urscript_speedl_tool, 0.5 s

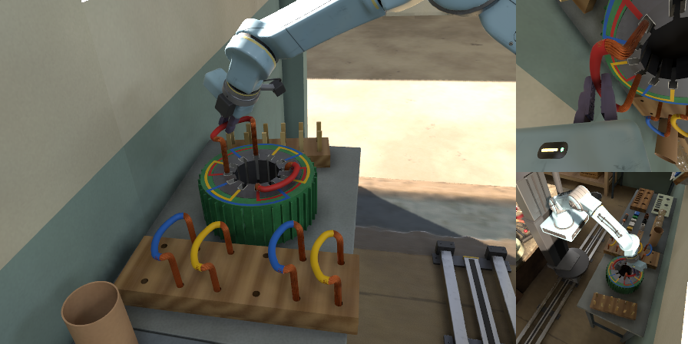R -88 379 762, -35 87 34, 63 49 -60, 10. Base. Camera 561, -4 55 84, 100 8 0

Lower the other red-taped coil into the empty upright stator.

speedl(in_tool([0.000, 0.011, 0.018, 0.00, 0.00, 0.00]), a=5)
rq_move(255)
set_base([0.000, 0.000, 0.000])
